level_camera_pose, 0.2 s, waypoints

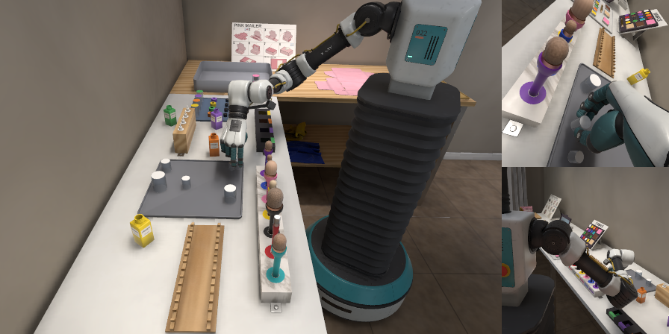R -21 551 826, 0 100 0, -15 0 -99, 15, tips 15 30 124, 24 60 125, 6 61 124, -10 40 61, -21 40 55. Base. Camera 620, 2 57 82, 100 -3 0
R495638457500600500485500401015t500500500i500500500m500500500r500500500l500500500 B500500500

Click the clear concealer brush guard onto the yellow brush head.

R496629447500600499475499403001t502514496i498492497m500494497r500501497l501501498
